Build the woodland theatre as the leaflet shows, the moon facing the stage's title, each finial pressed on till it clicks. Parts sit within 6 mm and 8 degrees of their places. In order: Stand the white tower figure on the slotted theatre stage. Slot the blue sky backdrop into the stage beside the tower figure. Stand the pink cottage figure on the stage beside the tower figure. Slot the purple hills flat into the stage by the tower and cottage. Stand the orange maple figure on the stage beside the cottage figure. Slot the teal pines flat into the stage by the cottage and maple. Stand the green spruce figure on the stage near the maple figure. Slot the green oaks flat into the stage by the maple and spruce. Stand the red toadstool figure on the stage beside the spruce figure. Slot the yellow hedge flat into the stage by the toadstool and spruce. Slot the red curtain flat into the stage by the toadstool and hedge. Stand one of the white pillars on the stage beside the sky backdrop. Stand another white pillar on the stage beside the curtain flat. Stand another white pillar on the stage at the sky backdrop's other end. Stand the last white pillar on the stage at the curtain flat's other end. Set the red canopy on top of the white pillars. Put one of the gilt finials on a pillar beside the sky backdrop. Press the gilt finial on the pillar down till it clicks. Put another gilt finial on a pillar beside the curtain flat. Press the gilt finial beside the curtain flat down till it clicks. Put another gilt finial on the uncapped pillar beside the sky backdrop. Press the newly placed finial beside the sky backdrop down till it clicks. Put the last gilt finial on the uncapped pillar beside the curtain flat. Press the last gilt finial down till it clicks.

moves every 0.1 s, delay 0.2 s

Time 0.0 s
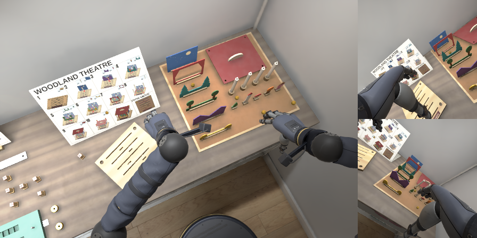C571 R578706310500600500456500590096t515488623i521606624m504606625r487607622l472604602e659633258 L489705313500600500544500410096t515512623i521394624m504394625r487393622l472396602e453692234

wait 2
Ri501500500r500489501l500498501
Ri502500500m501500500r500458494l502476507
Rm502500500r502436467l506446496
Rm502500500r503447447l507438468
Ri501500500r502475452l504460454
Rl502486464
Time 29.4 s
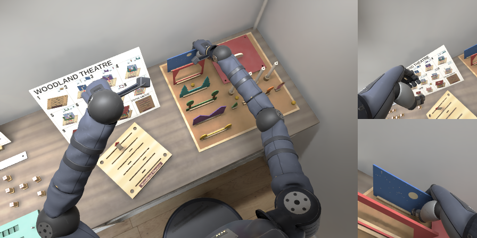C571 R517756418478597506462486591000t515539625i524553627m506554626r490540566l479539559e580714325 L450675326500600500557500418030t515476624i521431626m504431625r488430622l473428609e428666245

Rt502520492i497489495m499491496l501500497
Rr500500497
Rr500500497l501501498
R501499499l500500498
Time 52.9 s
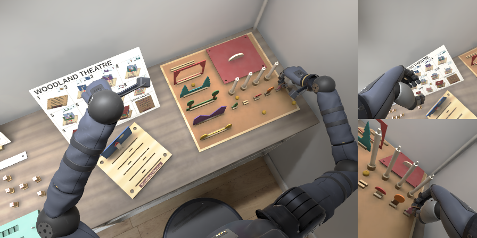C571 R613752383497600508460491591000t515539624i523552625m507553625r490540561l479540555e644719281 L450675326500600500557500418030t515476624i521431626m504431625r488430622l473428609e428666245

hold
R500498500
Rr500501499l500501499
hold
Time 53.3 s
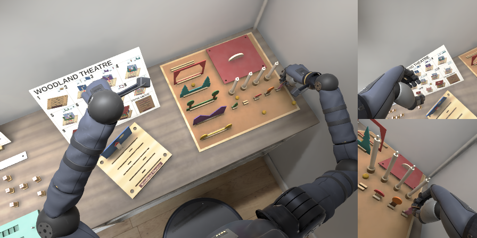C571 R613749382497600508460491591000t515539624i523552625m507553625r490541557l479540552e644718282 L450675326500600500557500418030t515476624i521431626m504431625r488430622l473428609e428666245

hold
Rr499501499l500501499e498504500
Re495509500
hold
hold
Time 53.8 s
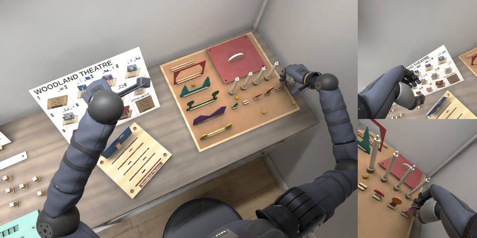C571 R613749382497600508460491591000t515539624i523552625m507553625r490542556l478541551e644718282 L450675326500600500557500418030t515476624i521431626m504431625r488430622l473428609e428666245

hold
R499493500
R499485499500499500500
R496473497500497500500
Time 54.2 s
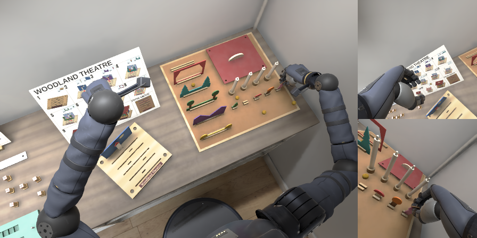C571 R613748383497600508460491591000t515539624i523552625m507553625r490542556l478541551e643720282 L450675326500600500557500418030t515476624i521431626m504431625r488430622l473428609e428666245

R491465494500496500500
R480465487500496499500
R469472479500495499500
R462486474500496500500
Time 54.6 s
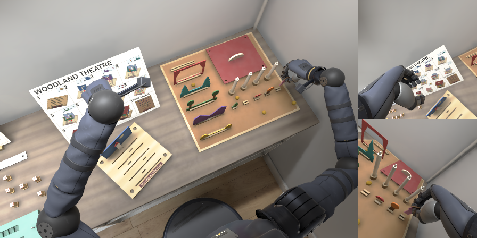C571 R610736381496600508456491589000t515539624i523552625m507553625r490542556l478541551e644717284 L450675326500600500557500418030t515476624i521431626m504431625r488430622l473428609e428666245

R458499471500497500500
R457505470499497500500
R457505471499497500500
R457506471500497500500
